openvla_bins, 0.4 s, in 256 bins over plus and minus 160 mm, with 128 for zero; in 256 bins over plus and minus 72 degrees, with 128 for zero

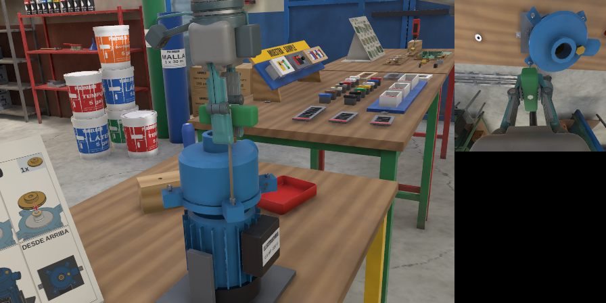R 1 -30 553, 8 95 31, 41 -32 85, 20. Base. Camera 451, -5 -95 -31

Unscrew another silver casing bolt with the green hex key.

128 124 127 130 168 141 29 128 128 128
